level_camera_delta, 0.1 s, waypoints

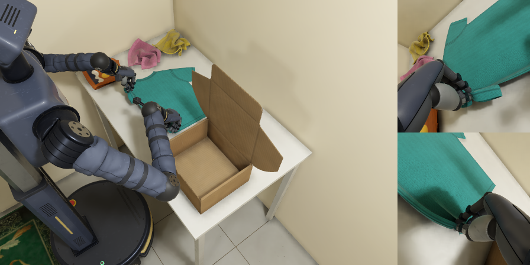R -134 1118 836, -6 100 -7, 63 9 77, 0, tips 17 44 124, 22 55 127, 3 46 123, -12 47 122, -28 49 109. L -321 1071 1025, -7 100 -6, -75 -9 -65, 0, tips 15 -40 125, 21 -54 126, 4 -49 125, -12 -47 122, -28 -49 109. Base. Camera 1933, 0 81 59, 100 0 0

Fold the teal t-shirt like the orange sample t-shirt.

R508496506495500504500t505539476i497473487m502493496r500501500l500500500 L529490521499500502501t506458475i497526487m501512493r500499500l500500500 B500500501
